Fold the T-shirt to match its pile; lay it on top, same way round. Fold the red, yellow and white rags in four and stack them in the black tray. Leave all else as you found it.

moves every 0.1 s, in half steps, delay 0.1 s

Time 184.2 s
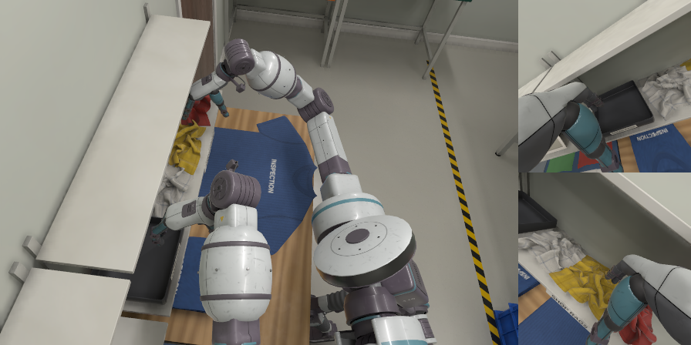C553 R473744493501600500401501490119t521486652i530630654m506630655e577763530 L474726368501600500600499509119t521514652i530370654m506370654e515705262

hold
B499499500
B496496501
B493493502
B489489504
B485485505
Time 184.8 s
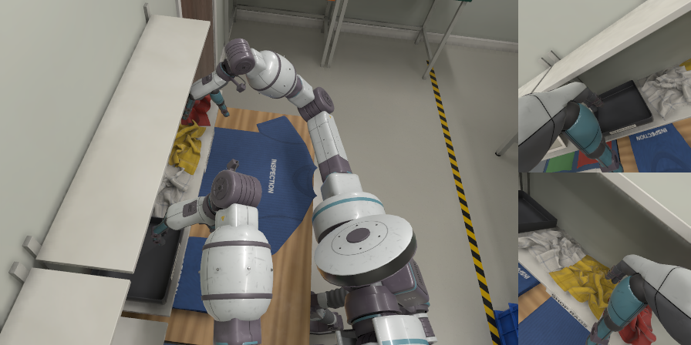C553 R474744494501600500401501490119t521486652i530630654m506630655e579763532 L475726370501600500600499509119t521514652i530370654m506370654e518705264

B482481506
B479478506
B476475507
B473472508
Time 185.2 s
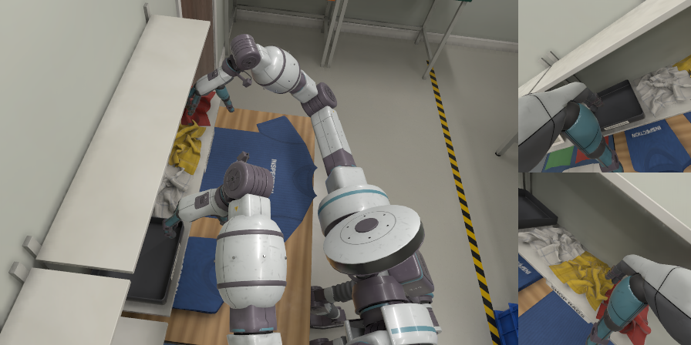C553 R479744501501600500401501488119t521486652i530630654m506630655e583763542 L483726377501600500599499511119t521514652i530370654m506370654e528705272

B471469509
B469467510
B467465510
B465464511
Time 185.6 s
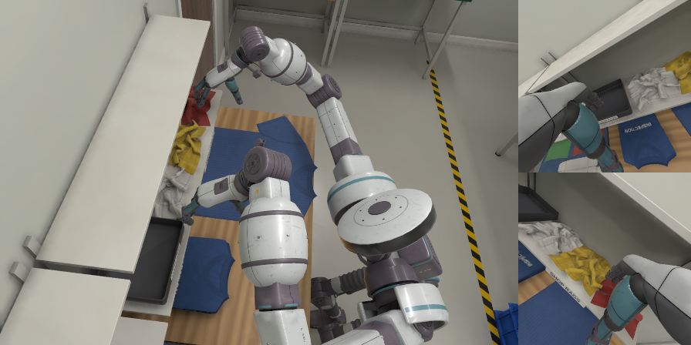C553 R487744512501600500401501485119t521486652i530630654m506630655e590763556 L494726388501600500599499514119t521514652i530370654m506370654e542705285

B464462511
B463461511
B463461511
B463461512
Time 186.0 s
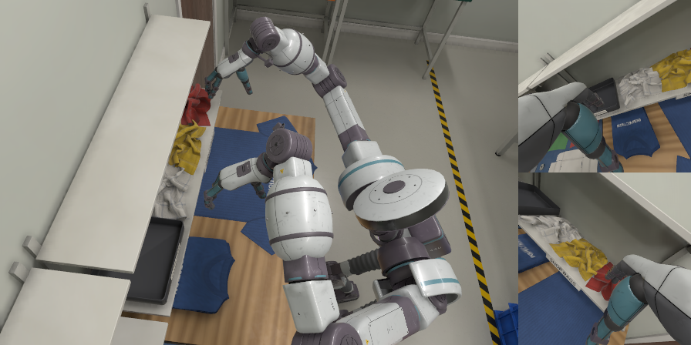C553 R496744525501600500402501482119t521486652i530630654m506630655e598763573 L507726401501600500599499517119t521514652i530370654m506370654e559705301

B463461512
B464462511
B465463511
B466464511
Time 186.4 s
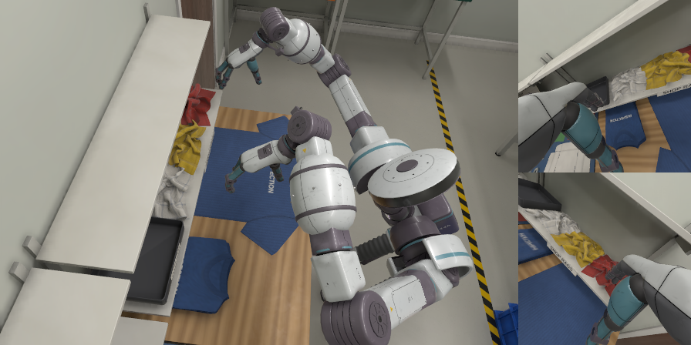C553 R505744539501600500402501478119t521486652i530630654m506630655e604763590 L520726416500600500598499521119t521514652i530370654m506370654e575705317

B467466510
B469468509
B471470509
B474473508
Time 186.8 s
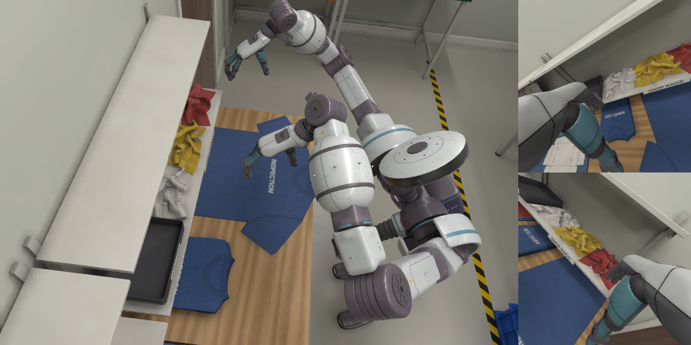C553 R512744552501600500403501475119t521486652i530630654m506630655e610763605 L531725429500600500597499524119t521514652i530370654m506370654e589705331

B477476507
B480479506
B483482505
B487486504
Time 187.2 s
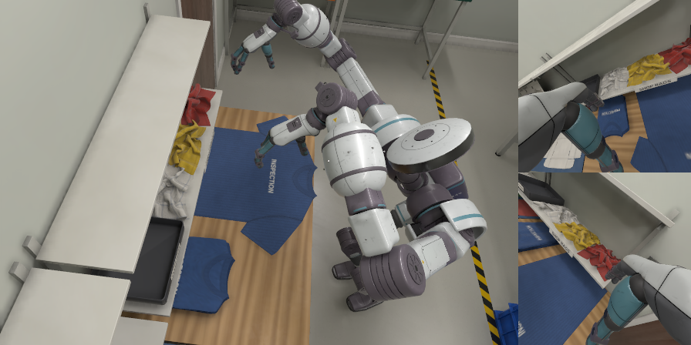C553 R516744560501600500404501473119t521486652i530630654m506630655e613763615 L538726438500600500597500526119t521514652i530370654m506370654e597705340

B490490503
B494494502
hold
hold
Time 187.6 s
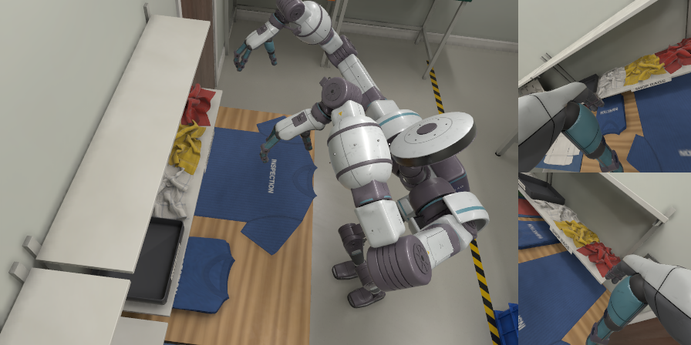C553 R518744564501600500404501473119t521486652i530630654m506630655e614764618 L541725441500600500596500526119t521514652i530370654m506370654e600705343

hold
hold
hold
hold
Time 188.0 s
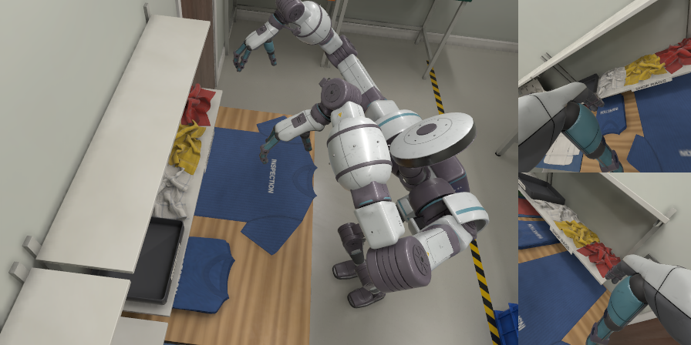C553 R518744563501600500404501473119t521486652i530630654m506630655e614763618 L540726441501600500596499526119t521514652i530370654m506370654e600705343

hold
hold
hold
B500499500
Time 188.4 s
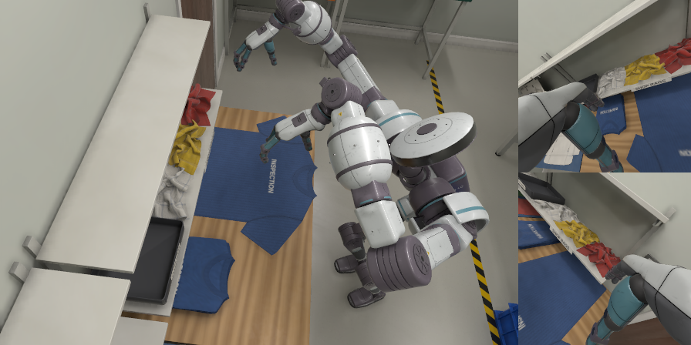C553 R518744563501600500404501473119t521486652i530630654m506630655e614763618 L540726441501600500596499526119t521514652i530370654m506370654e600705343

B499497501
B498495502
B497494503
B496492503
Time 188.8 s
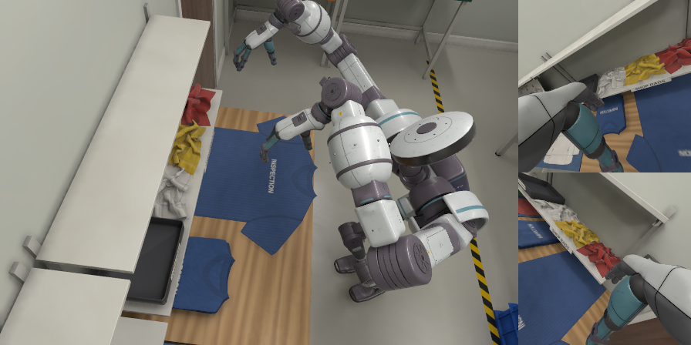C553 R518744564501600500404501472119t521486652i530630654m506630655e613763619 L541726442501600500596499527119t521514652i530370654m506370654e601705345

B495489504
B494487505
B493485506
B492483507
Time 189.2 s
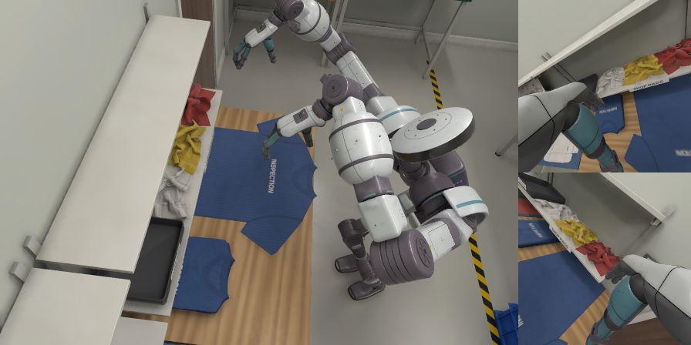C553 R517744568501600500404501471119t521486652i530630654m506630655e612763624 L542726446501600500596499528119t521514652i530370654m506370654e603705349

B492482508
B491480508
B490478509
B489476510
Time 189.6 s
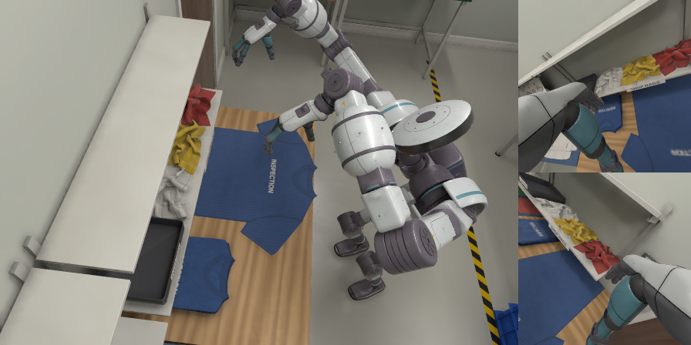C553 R516744572501600500405501468119t521486652i530630654m506630655e609763631 L544726451501600500595499531119t521514652i530370654m506370654e607705356

B489475510
B488473511
B488472512
B487470512
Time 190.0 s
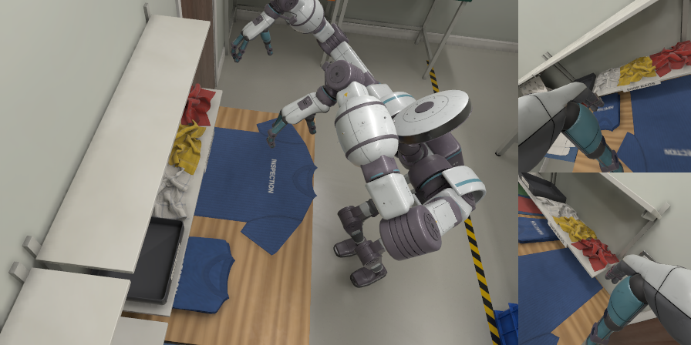C553 R514744578501600500406501466119t521486652i530630654m506630655e606763639 L546726458500600500594499533119t521514652i530370654m506370654e611705364

B486469512
B485467513
B485466514
B485465514
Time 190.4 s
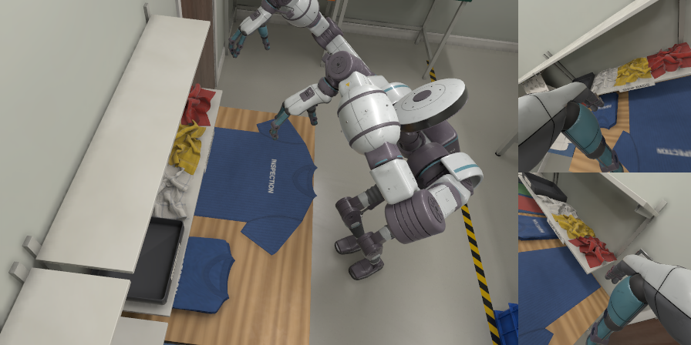C553 R512744587501600500407501462119t521486652i530630654m506630655e602763650 L548726467500600500593499537119t521514652i530370654m506370654e617705375

B484464514
B484463515
B483463516
B483462516
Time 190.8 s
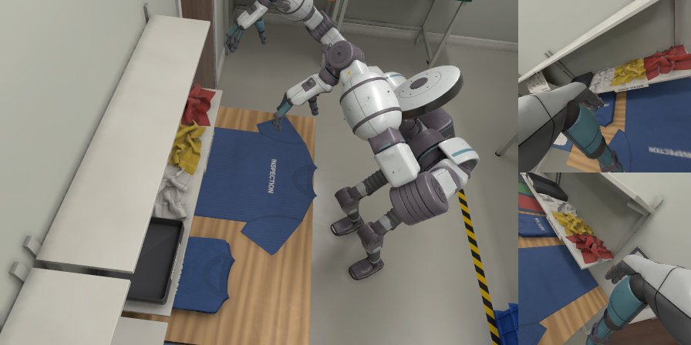C553 R508744597501600500409501457119t521486652i530630654m506630655e594763666 L550726480500600500591499542119t521514652i530370654m506370654e625705393

B483461516
B483460516
B482459516
B482459516
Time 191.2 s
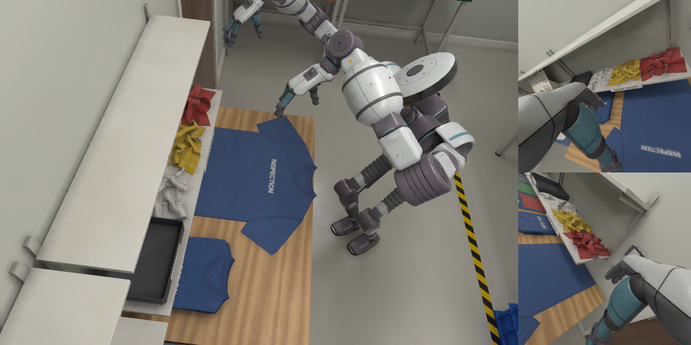C553 R504744606501600500412501453119t521486652i530630654m506630655e586763680 L552726491500600501589499546119t521514652i530370654m506370654e630705408

B482459517
B482459517
B482459517
B482459516
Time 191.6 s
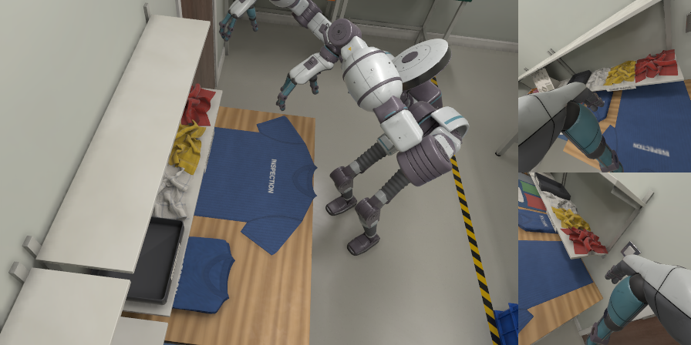C553 R500744616501600500414501449119t521486652i530630654m506630655e578763694 L553726504500600500586499550119t521514652i530370654m506370654e636705425

B482459516
B482459516
B482460517
B482460517
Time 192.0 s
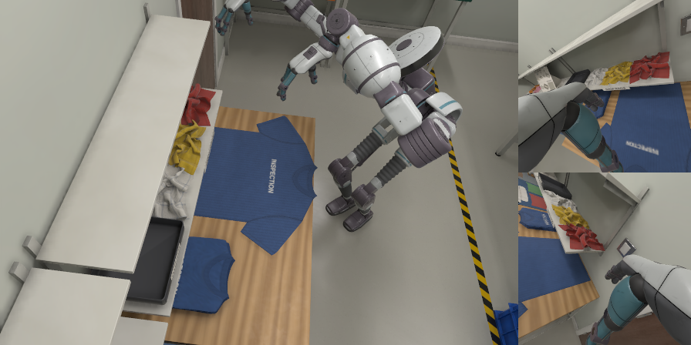C553 R495744626501600500417501445119t521486652i530630654m506630655e569763707 L553726516500600500584499555119t521514652i530370654m506370654e640705441

B482460516
B483461515
B483462515
B484463515
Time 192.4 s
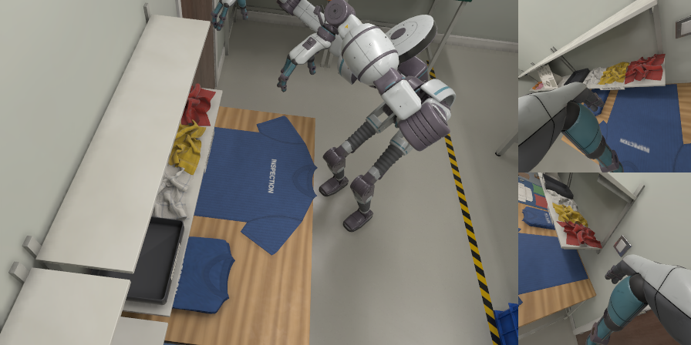C553 R489744635501600500420501441119t521486652i530630654m506630655e560763719 L553726528500600500581499559119t521514652i530370654m506370654e643705457

B484464515
B484465515
B485466514
B485467513
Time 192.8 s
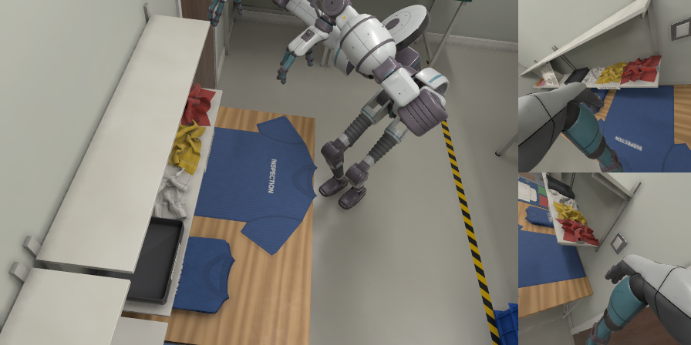C553 R485744641501600500422501437119t521486652i530630654m506630655e553763727 L553726537500600501579499562119t521514652i530370654m506370654e645705468

B486468513
B486469513
B487471512
B488473511
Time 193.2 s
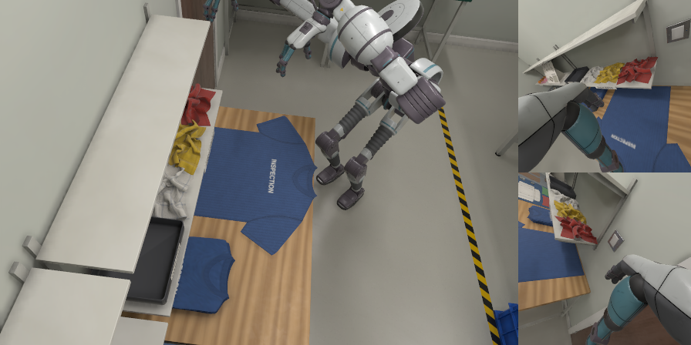C553 R480744648501600500424501435119t521486652i530630654m506630655e545763737 L552726547500600501576499565119t521514652i530370654m506370654e647705482

B489474510
B489475510
B490477509
B490479508
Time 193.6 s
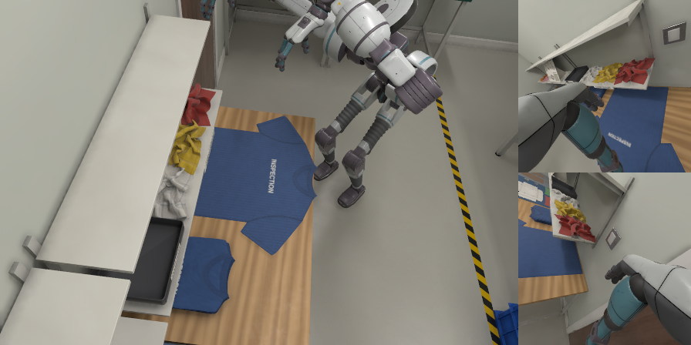C553 R475744654501600500427501432119t521486652i530630654m506630655e536763746 L551726555500600500574499567119t521514652i530370654m506370654e648705495

B491481508
B492483507
B493485506
B494487505
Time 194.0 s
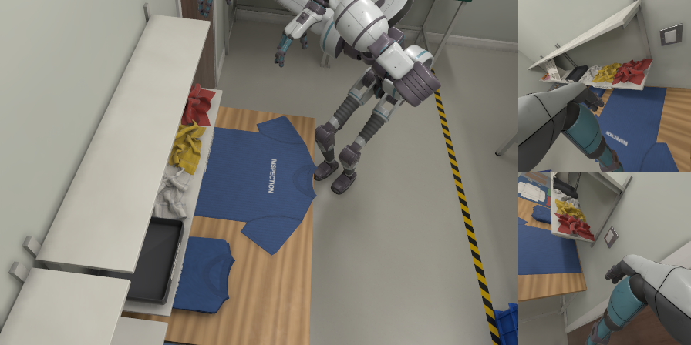C553 R473744658501600500428501430119t521486652i530630654m506630655e531763751 L550726561500600500573499569119t521514652i530370654m506370654e649705503

B495488505
B496490504
B497492503
B498495502
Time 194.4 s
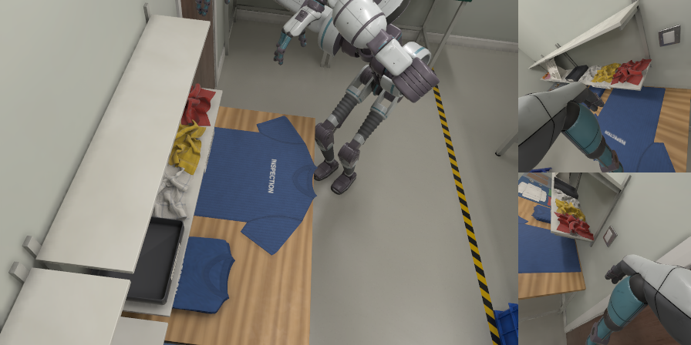C553 R471744660501600500429501430119t521486652i530630654m506630655e529763753 L549726564500600500572499570119t521514652i530370654m506370654e649705506

B498497502
hold
hold
hold
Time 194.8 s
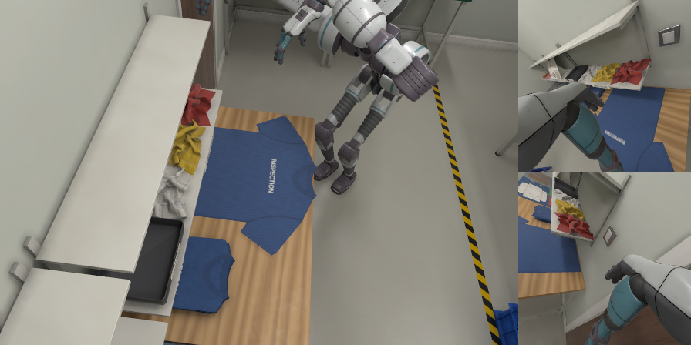C553 R470744660501600500429501429119t521486652i530630654m506630655e528763754 L550726564500600500571499570119t521514652i530370654m506370654e649705508

hold
R498516498500498500500 L503514497500498500500
R499534496500494502500t500501501i500499501m500498500 L510530492500496500500t500499500i500501500m500502500
R500556492502492502500t500502501m500499500 L513548487500494500500t500498501m500501500
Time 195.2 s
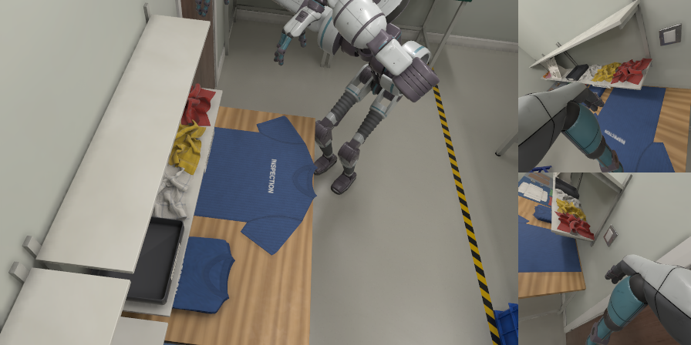C553 R470746660501600500430500429119t521486652i530630654m506630655e527765754 L550727564500600501571500571119t521514652i530370654m506370654e649706507

R499570487501490504500t500508502i500495501m500497500 L517562481500490500500t500490503i500507502m500505500
R496586481501486504500t500502501i500498501 L521576478500488500500t500497501i500503501m500503500e518528475
R495594476501484504500t500505501i500499500 L526584477500488500500t500495501i500504501m500501500e520530474
R495594474501484504500t500511502i500498500m500497500 L528586477500486500500t500491501i500506501m500501500e518532473
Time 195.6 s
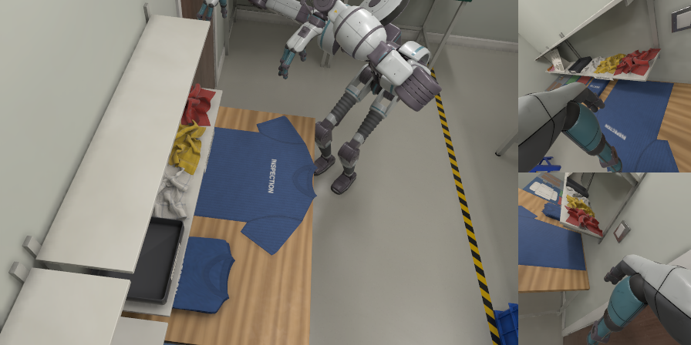C553 R470765656497600500438498422113t521492653i530622656m506627654e526786751 L555744559500600500564500576112t522508654i530376655m506374654e654713501

R494590470501486504500t500503500i500503499m500497500 L526584475500486500500t500500499i500502500m500503500e516534475
R493588468503486505500i500503498m500495500 L524584477500488498500t500502500i500499500m500501500e513536476
R493586466503484505500t500498499i500505498m500495500 L524584477500488498500t500497500i500503500m500504500e511538478
R492582461501484504500i500504498m500495500 L524582477498486500500t500498499i500501499e511534480
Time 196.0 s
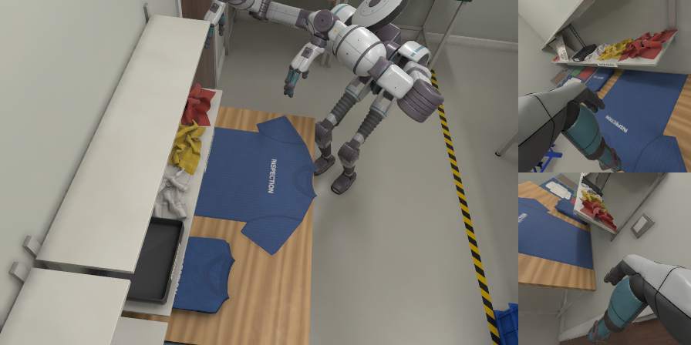C553 R468784649493600501447498415104t522496654i529619657m506622654e527799749 L561763554500600501557499582108t522505654i530378655m506376654e657721495

R491578459501486504500t500503500i500503498m500495500 L523578479498486500500i500502499m500505500e510530482
R491572459501488504500i500500498 L523576481500488500500t500500499i500501499m500505500
R491568457501488504500t500503500i500507498m500499500 L521574478500488500500t500496500i500503500m500503500
R490564455501486506500t500511501i500501500m500497500 L521576478500488498500t500487501i500509501m500505500
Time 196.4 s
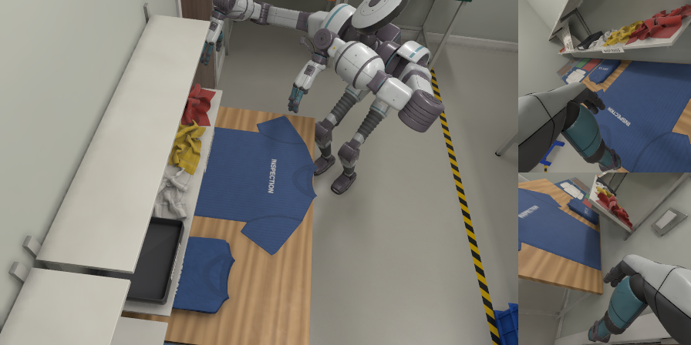C553 R467800640490600502456497410099t522499654i529619656m506618654e528804748 L566780550500600500548500588099t522501653i530382655m506382654e659729491

R488560454501486506500t500501500i500505499m500497500 L518574482500488498500t500497500i500502500m500502500e507528487
R488554454501488504500t500502499i500498499m500496500 L518572482500488500500m500501500e513502497
R488548452501488504500t500499499i500495499m500497500 L518568482500488500500t500498500i500501500m500502500e515492499
R487544448501488506500i500492499 L520566482500488500500t499500500i500501500
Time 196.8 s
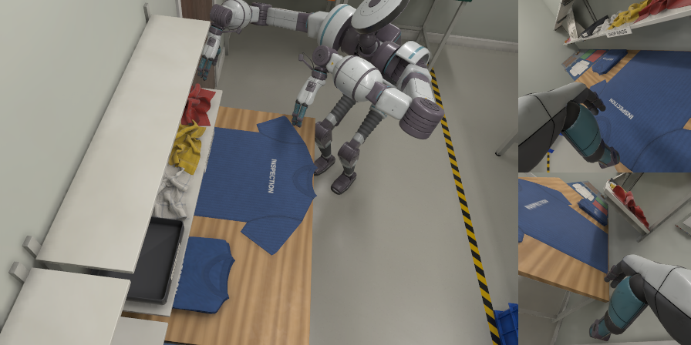C553 R464813630487599502465498406093t522503653i529619655m506614654e526803746 L570795546500600500540500592092t522497653i530385655m506384654e662731489

R484544443501488506500t500504500i501500500m500498500e479514467 L518568482500488500500t500499500i500504500m500504500
R477544437501488506500t500512501i500497501m500495500e476534452 L517568481500488500500t500497500i500502500m500501500
R474544433501488504500t500501500i500498500m500498500e473546439 L514566483500488500500t500500499i500499500m500501500
R475540429501490504500i500497500 L516562483498488500500t500501500i500499500
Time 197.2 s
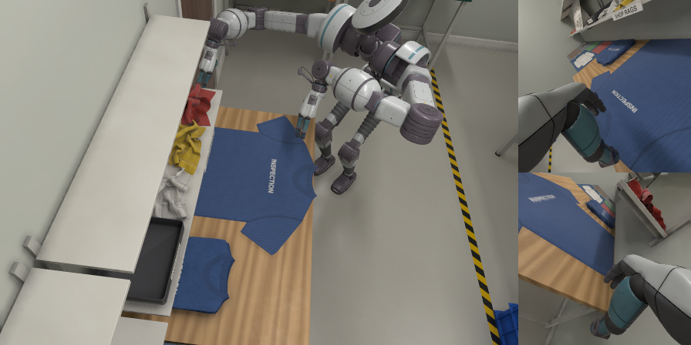C553 R460821619483598502473498404083t522510654i530616655m506610654e522806739 L574808543500600501532499595086t522494653i530388655m506387654e662737487

R474536424501490506500t500496499i500499499m499500500 L516560483498488500500t500497500i500503500m500503500e500526492
R470532422501490506500i500498500m500499500 L516560485500488500500t500499500i500500499m500501500e500500498
R469532419503490507500t500501500i500497500 L516560485500490500500i500503500m500503500e497492503
R467530417503490507500i500501500 L514556485500490500500t500497500i500501500e498512498
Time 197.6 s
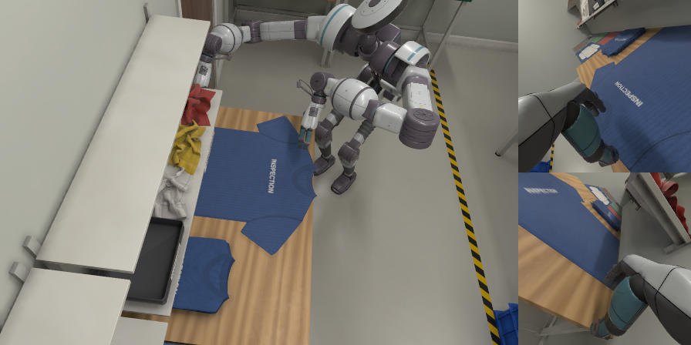C553 R454830600479598502482499402084t522507653i530612655m506610654e515818717 L577823539500600500523500597084t522493653i530389654m506389654e662741486

R468526415503490507500t500506500i500499500m500498500 L513554487500488500500t500493500i500504500m500503500e498532491
R469520419501492506500t500501500i500500499m500499500 L511550486500490500500t500499500i501500500m499500500e497530493
R473514428501492504500i500497500 L510542490500492500500t500502500i500501500m500501500e499524494
R479510448501494504500t500499500i500501500 L508530494500494500500m500501500e499520496
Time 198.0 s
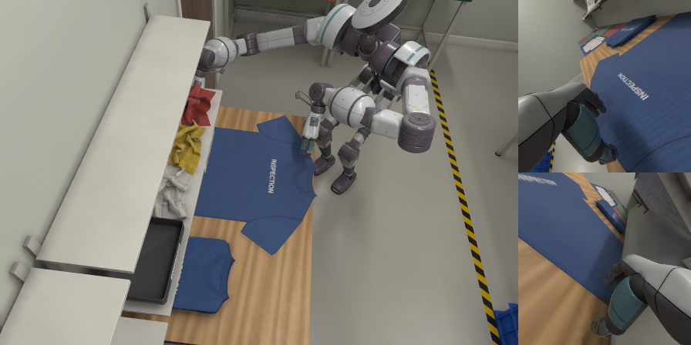C553 R447835582476597503489500401080t522509653i530611654m506608654e511822698 L580834536500600500516500599079t521490653i530391655m506391654e661747485

R484502464t500499500i500497500e494504462 L505520497500496502500e498512498
R491500484 L502510498
hold
R498496502500500502500
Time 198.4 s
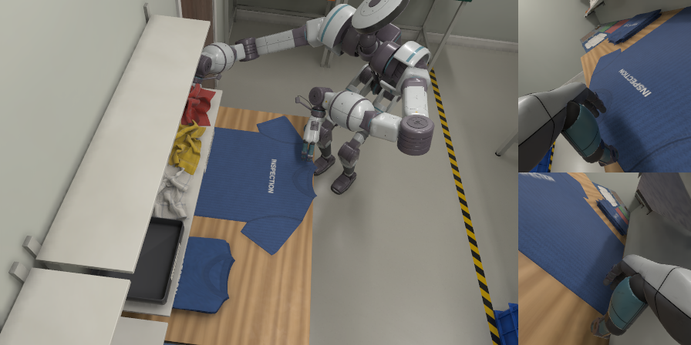C553 R445836577475597503490500401080t522508653i530608654m506608654e510823693 L580837535500600500514500599080t521492653i530391655m506392654e661749485

hold
L500502500
R497504495
R492508490498500500500 L500504500
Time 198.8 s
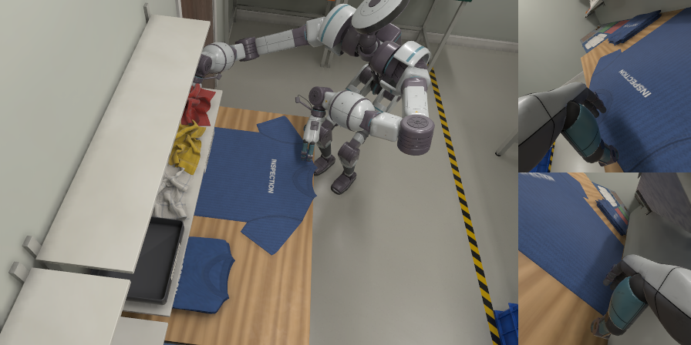C553 R445836577474597503490500401080t522508653i530608654m506608654e510823692 L581837535500600500514500599080t521492653i530391655m506392654e661749485

R488512481 L500506500
R485516476498498502500 L500508500
R482518469498498502500 L500510500
R481518465496500501500 L500512500
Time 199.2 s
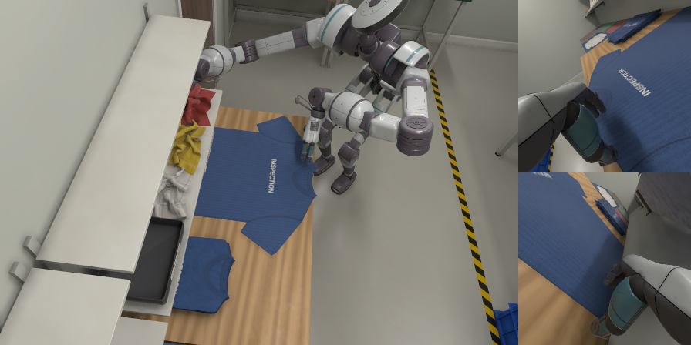C553 R442839572474597501491498400080t522508653i530608654m506608654e510824687 L581839535500600500514500599080t521492653i530391655m506392654e661750485

R482516461 L498510500
R482514461 L498510500
R483508459 L498508500
R484508460 L500508500
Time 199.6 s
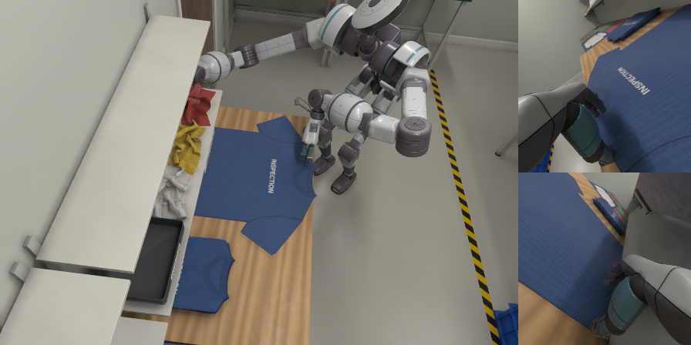C553 R438842563474597500491497400080t522508653i530608654m506608654e509825678 L580841535500600500514500599080t521492653i530391655m506392654e660752485

R484506460 L500508500
R484506460 L500510500
R486502460 L500508500
R489502465 L500506500
